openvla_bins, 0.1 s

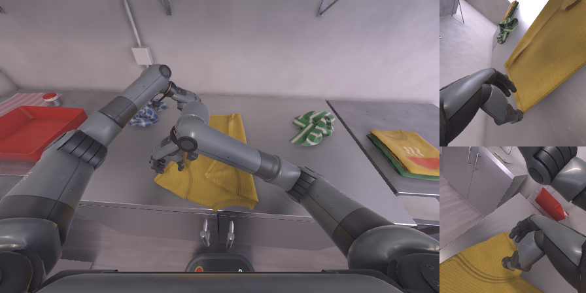R -168 74 502, -1 67 74, -100 3 -3, 46, tips 17 16 124, 26 77 124, 6 79 125, -15 79 121. L -142 -171 724, 3 41 91, -100 8 0, 43, tips 17 -17 124, 26 -76 125, 6 -77 125, -15 -77 121. Base. Head 0 49. Camera 484, 0 -66 -75

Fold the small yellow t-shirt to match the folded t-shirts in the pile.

124 130 130 128 128 128 124 128 128 128 128 128 128 128 128 128 128 128 128 130 128 132 128 128 128 115 128 128 128 128 128 128 128 128 128 128 128 128 128 128 128 128 128
